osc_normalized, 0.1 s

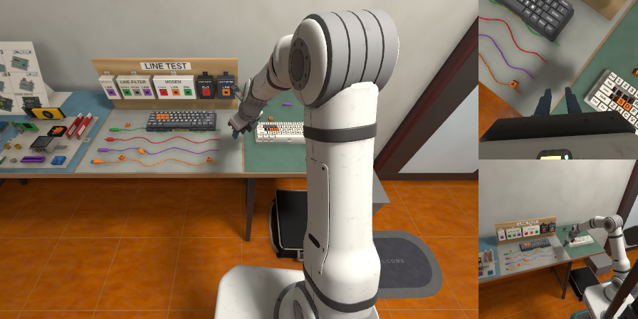R 606 212 82, 25 26 -93, 74 -68 1, 27. Base. Camera 1 157 635, 65 6 -76, 9 -100 0

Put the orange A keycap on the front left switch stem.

[-0.060, 0.094, -0.002, -0.005, -0.004, -0.143, 0.51, 0.000, 0.000, 0.000]
